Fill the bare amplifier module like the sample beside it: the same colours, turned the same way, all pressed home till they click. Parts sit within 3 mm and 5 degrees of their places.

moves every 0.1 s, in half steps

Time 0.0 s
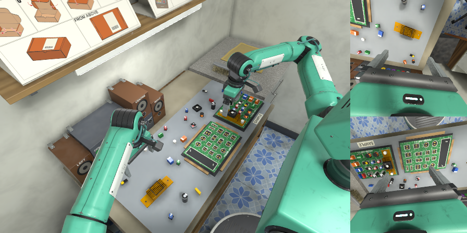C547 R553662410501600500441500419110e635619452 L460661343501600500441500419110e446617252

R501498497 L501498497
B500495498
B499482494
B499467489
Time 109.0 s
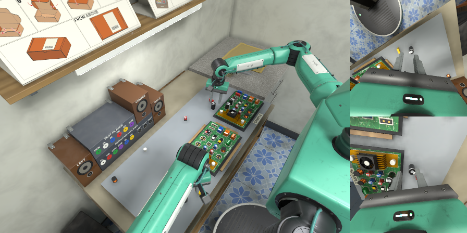C547 R546698459500600499407501537038e638632468 L504679323501600499402500482029e460626241

R497542531502496499500
hold
hold
hold
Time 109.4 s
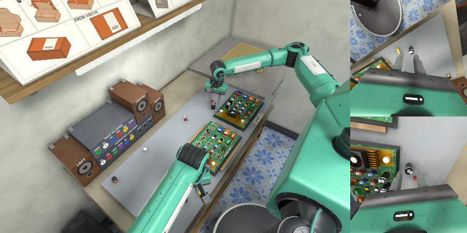C547 R546702462501600500407501536038e638634468 L504679323501600499402500482029e460626241

hold
hold
R499518498
R499534498
R502532499
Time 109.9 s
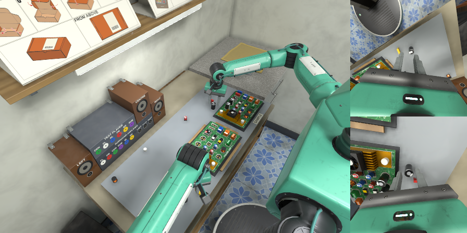C547 R545706462501600500407501536038e637636468 L504679323501600499402500482029e460626241

R502520499
R501510497
R501502497
hold
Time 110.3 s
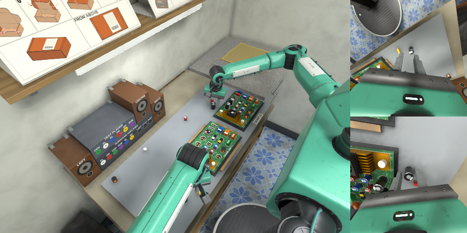C547 R545709462501600500407501536038e636637468 L504679323501600499402500482029e460626241

hold
R502498499501500502462
hold
hold
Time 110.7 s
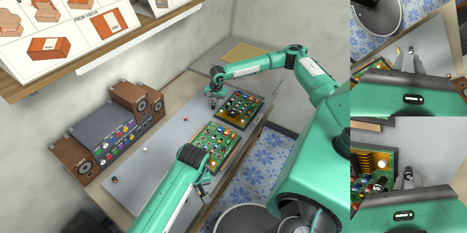C547 R545709462500600500407500536023e637637468 L504679323501600499402500482029e460626241

hold
R498478488500512500500
R492440473500534500500
R484420451500560500500e479468503
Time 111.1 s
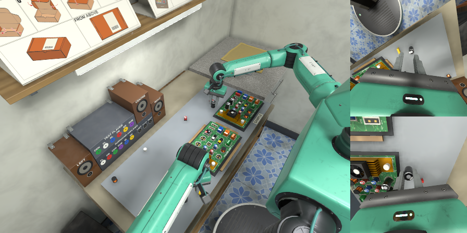C547 R544701458500600500415500552023e636635468 L504679323501600499402500482029e460626241

R479428434500584500500
R474452425500596500500
R473478423500600500500
R475496422498602501500
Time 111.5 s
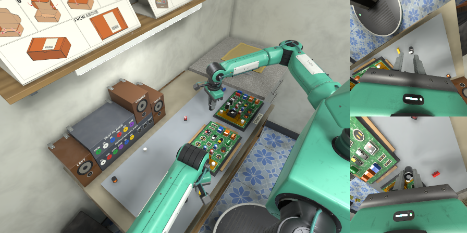C547 R538693442501600501470500595023e629631468 L504679323501600499402500482029e460626241

R476500424498600501500e450500496
R476498424500600500500e446494493
R475498422500600500500e443496493
R475498422500602500500e439504488
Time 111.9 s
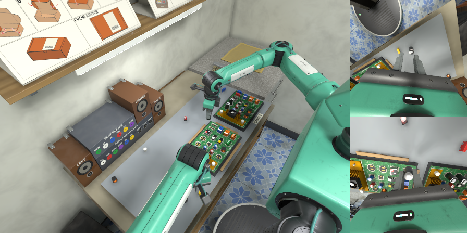C547 R533693425501600500544499590023e617631467 L504679323501600499402500482029e460626241

R473498423500602500500e438502487
R475502422498600501500e436504483
R476500424498600501500e440502483
R479518434500590500500
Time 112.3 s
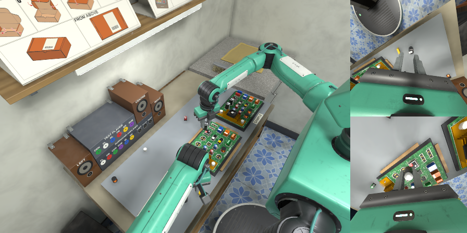C547 R527693411501600500590500544023e604631463 L504679323501600499402500482029e460626241

R486548450500566500500
R492550470500540500500
R499526489500518500500
hold
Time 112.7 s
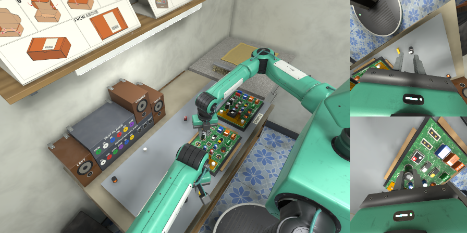C547 R525702404501600500599499511023e597636461 L504679323501600499402501482029e460626241

hold
hold
hold
R500506500
R500512500
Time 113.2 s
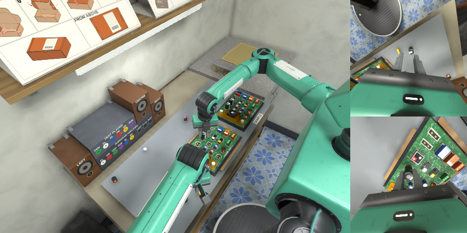C547 R525702404501600500599499511023e597636461 L504679323501600499402501482029e460626241

R503512501
R503510501
R502522499
R502536499
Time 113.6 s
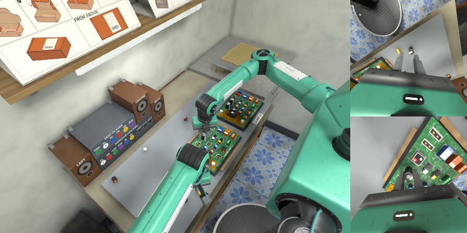C547 R525704404501600500599499511023e597637461 L504679323501600499402500482029e460626241

R503538501
R503536501500500500500
R503522501
R503508501
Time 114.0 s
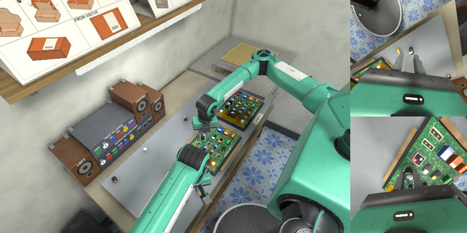C547 R525705404500600501599500511023e597638461 L504679323501600499402500482029e460626242

R503504501
hold
hold
hold
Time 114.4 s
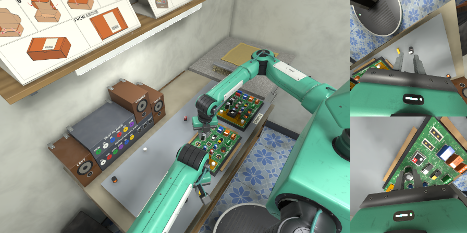C547 R525705404500600501599500511023e597638461 L504679323501600499402501482029e460626241

R502504499500500500510
R502504499500500500508
hold
hold
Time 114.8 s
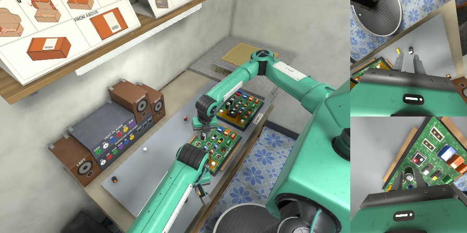C547 R525706404501600501599499511033e597638461 L504679323501600499402501482029e460626241

R504492500
R503458501
R500428504500502500500e501462502
R489438525500510500500e505466504
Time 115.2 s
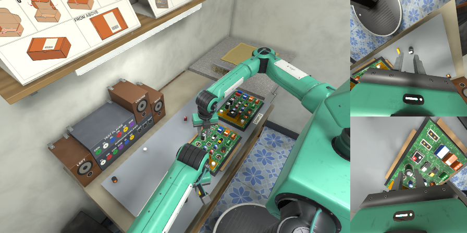C547 R525698404500600501599499510031e597634461 L504679323501600499402500482029e460626241

R472464552500520500500e509482504
R455486584500532500500e503494501
R445500606500540500500
R441520613500542500500
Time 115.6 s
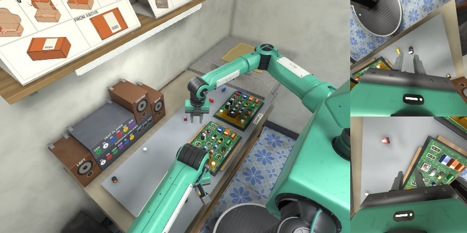C547 R517693418501600500600499492031e598631462 L504679323501600499402500482029e460626241

R444540609500540500500
R456560586500532500500
R470566560501524502500
R485542531
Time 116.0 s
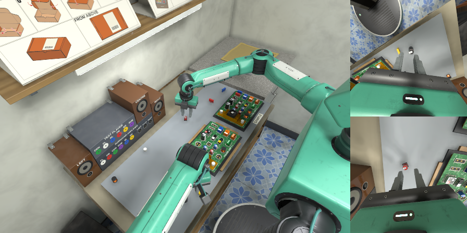C547 R505705440501600499593499464031e595638460 L504679323501600499402501482029e460626241

R498514508
hold
hold
R501512497
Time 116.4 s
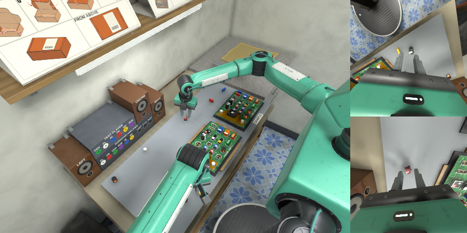C547 R504707441501600500593499463031e595639460 L504679323501600499402500482029e460626241

R501524497
R502524499
R502514499
R502506499
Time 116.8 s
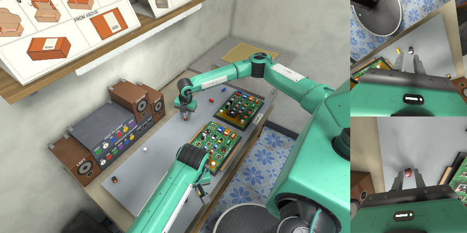C547 R504711441501600500593499463031e594641460 L504679323501600499402501482029e460626241

hold
hold
R502498499500500500469
hold
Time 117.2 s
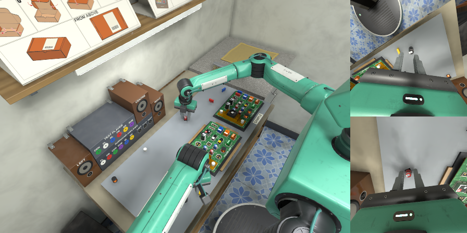C547 R504712441501600500593499463016e594641459 L504679323501600499402501482029e460626241

hold
hold
R505492497500496500500
R512460484500478500500
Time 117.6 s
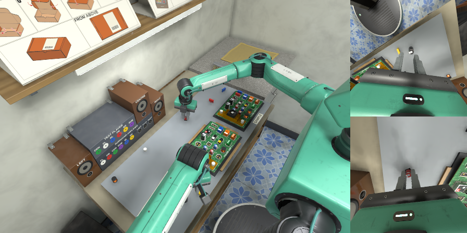C547 R505710440501600500594499466014e594641460 L504679323501600499402501482029e460626241

R517424470500454500500
R528406455500430500500e511450508
R535412444500412500500
R538446440500404500500
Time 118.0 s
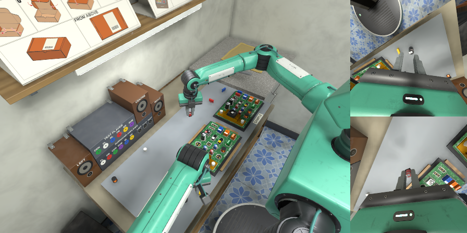C547 R510692430500600501598500522014e598631461 L504679323501600499402501482029e460626241

R537482438500402500500
R538500440499402498500
R538500440499404498500
R538498440500404500500e500498500
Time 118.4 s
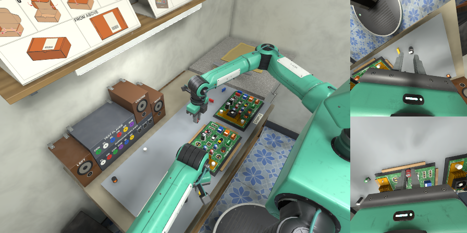C547 R518692417501600501557499582014e599631462 L504679323501600499402501482029e460626241

R537498438500402500500e497496499
R537498438498402501500e494500497
R538500440499404498500e491500496
R536498441499404498500
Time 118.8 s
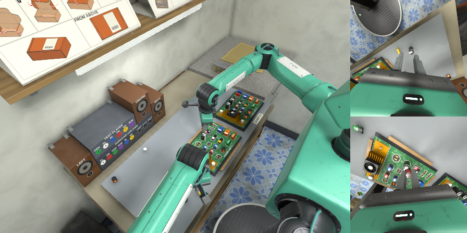C547 R526692404501600501487499599014e599630462 L504679323501600499402501482029e460626241

R536502441500406500500
R529516454498426501500
R521534468499448498500
R510552485500474500500
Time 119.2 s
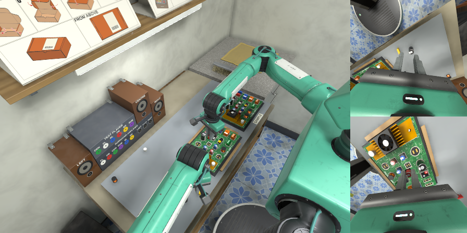C547 R531697395501600500441500581014e596633461 L504679323501600499402500482029e460627241

R504560495500492500500
R503542501
hold
hold
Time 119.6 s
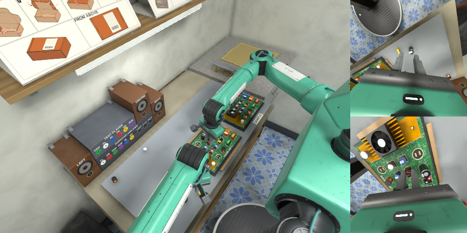C547 R531704395501600500440500580014e596638460 L504679323501600499402501482029e460627241

hold
R502498499
hold
R502502499
R503508501
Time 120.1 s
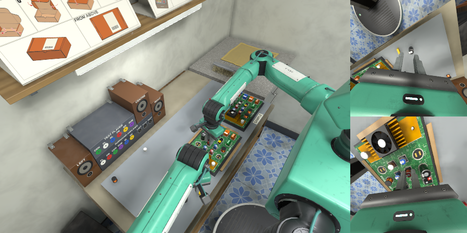C547 R531705395501600500440500580014e595638460 L504679323501600499402501482029e460627241

R503510501
R502510499
R502516499
R502528499e500510500
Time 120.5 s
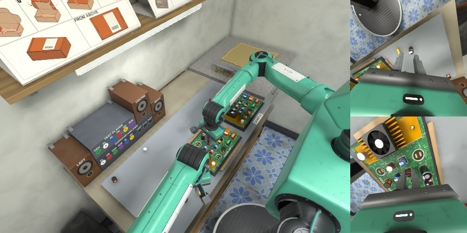C547 R531707395501600501440500580014e595639460 L504679323501600499402500482029e460627241

R502530499
R502530499500502500500
R502522499
R503508501
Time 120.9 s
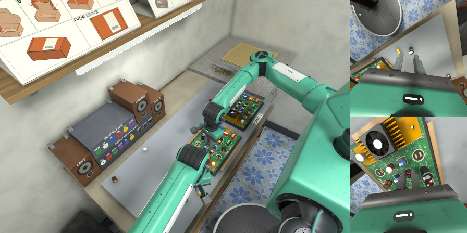C547 R531708395500600501441500581014e595639460 L504679323501600499402501482029e460626242

R503502501
hold
R502500499
hold
hold
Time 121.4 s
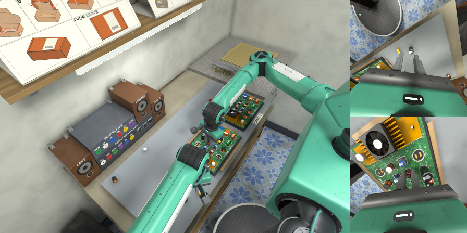C547 R531708395500600500441500581014e595639460 L504679323501600499402500482029e460626241

R502500499500498500510
hold
hold
hold
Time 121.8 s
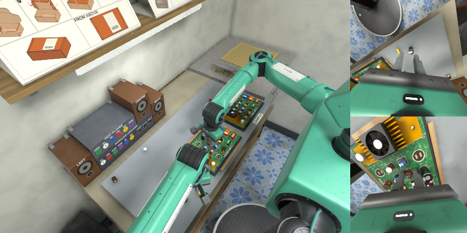C547 R531708395500600500440500580024e595639460 L504679323501600499402501482029e460626241

R503478501
R503440501
R502426499
R503442498
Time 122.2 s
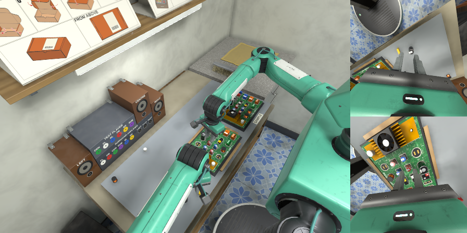C547 R531697395500600501440500580024e596634461 L504679323501600499402500482029e460626241

R508468514
R516486541
R527496574
R539500602e593496528
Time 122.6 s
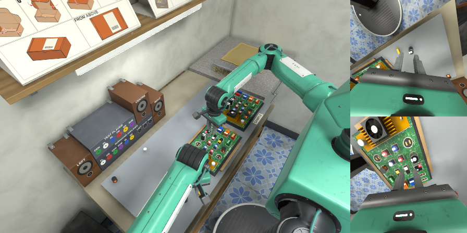C547 R535694406500600500440500580024e604632464 L504679323501600499402501482029e460626241

R545500617e606494526
R545498622500498500500e607496520
R542498621
R541500619
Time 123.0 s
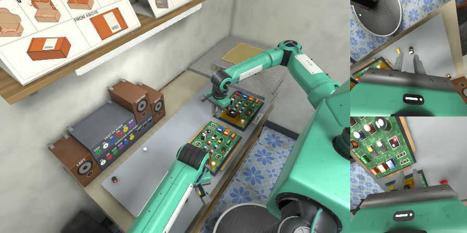C547 R544694433500600500440501580024e627631468 L504679323501600499402500482029e460626241

R543500618
R543498618502498499500
R542498616
R543498618e552496494 Le500500504
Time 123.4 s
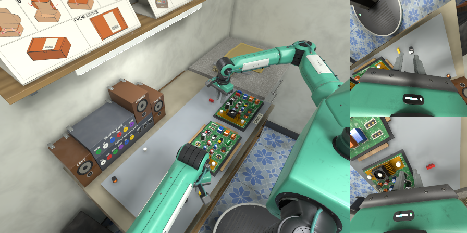C547 R552694456501600500439501579024e644632468 L504679323501600499402500482029e460626241

R543498618e543496495
R540498617501498502500e536496494
R540506617e521504497
R543522618502498499500e512510498
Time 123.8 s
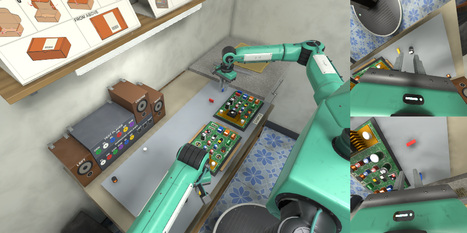C547 R562695485500600499438501579024e653632466 L504679323501600499402500482029e460626241

R539544602e502514499
R527562577
R515554544
R506526515
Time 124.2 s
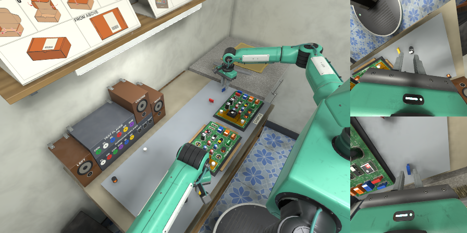C547 R568707500501600499438501578024e653635466 L504679323501600499402500482029e460626241

hold
hold
hold
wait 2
R498496497
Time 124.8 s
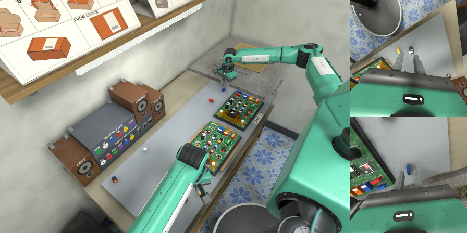C547 R567707500501600500438500578024e653635466 L504679323501600499402500482029e460626241

hold
hold
hold
R501510497
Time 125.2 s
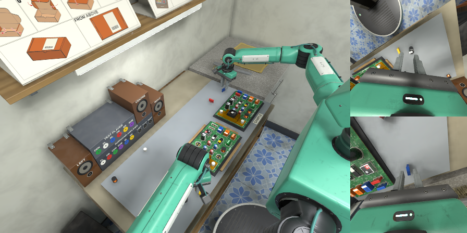C547 R567707500501600500438500578024e653635466 L504679323501600499402500482029e460626241

R500522496500502500500
R500522496
R501514497
R502506499
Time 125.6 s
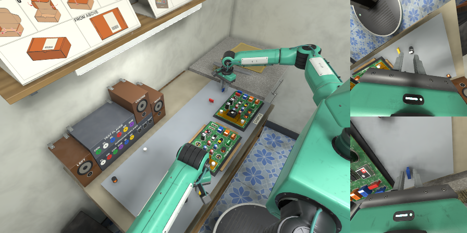C547 R567711499501600500438501579024e652637467 L504679323501600499402500482029e460626241

hold
R501498497
hold
R501496497500500500476
hold
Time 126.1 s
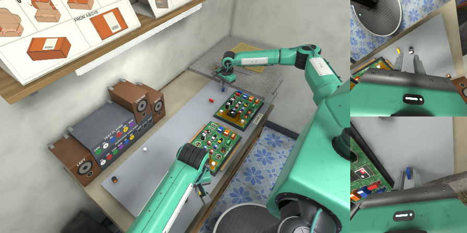C547 R567711499501600500438501579020e652637467 L504679323501600499402500482029e460626241

hold
hold
R499492494500502500500
R493460472500514500500
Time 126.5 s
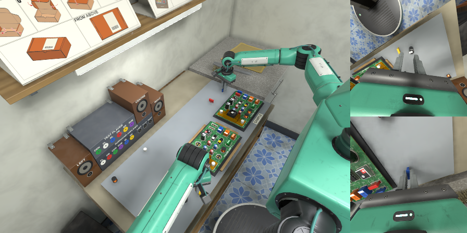C547 R567711499501600500439501579008e652637467 L504679323501600499402500482029e460626241

R482426443501528502500
R473422414501542502500
R466438393500554500500
R462466386499558498500
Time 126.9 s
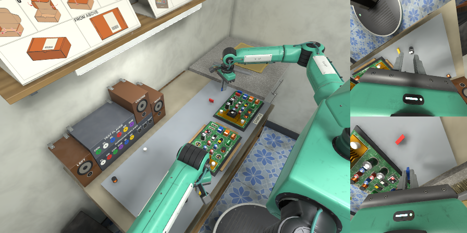C547 R561696482500600501465499594008e653633466 L505679323501600499402500482029e460626241

R461488384497558499500
R463500383498558501500e460492506 Le499502498
R464500385498558501500e456490506
R464498385500560500500e444496506
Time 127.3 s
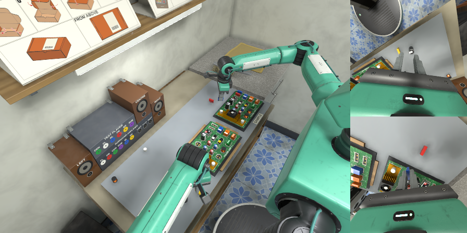C547 R553695458500600500508500600008e645632468 L504679323501600499402500482029e460626241

R463498383500560500500
R463502383498560501500
R464510390498558501500
R473534414500546500500
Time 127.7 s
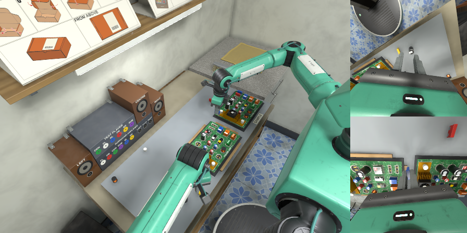C547 R545696433501600500550499586008e630633468 L504679323501600499402500482029e460626241

R482554439500532500500e447522495
R491540468498516501500
hold
hold
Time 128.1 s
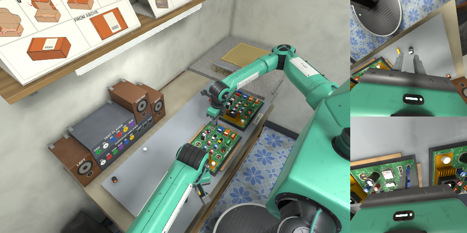C547 R542704425501600500563500578008e623636468 L504679323501600499402500482029e460626241

hold
hold
hold
R503498501
R504498503
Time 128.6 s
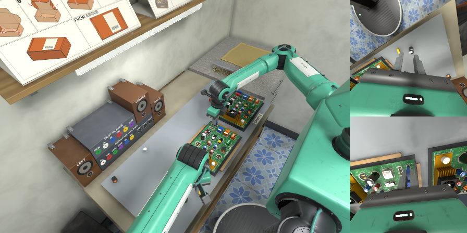C547 R542704425501600500563500578008e623636468 L504679323501600499402501482029e460626241

hold
hold
hold
R501506497
R501512497
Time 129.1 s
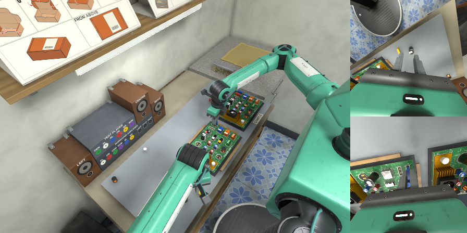C547 R542705425501600500562500578008e624636468 L504679323501600499402500482029e460626241

R502514499
R502514499
R502524499
R502538499
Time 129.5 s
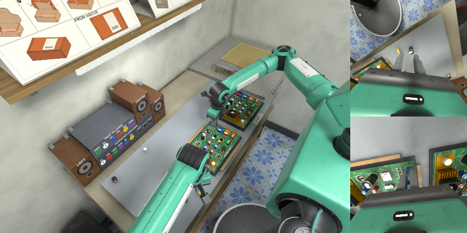C547 R542707425500600500562500578008e623637467 L504679323501600499402500482029e460626241

R504542500
R504538500
R504520500
R504506500
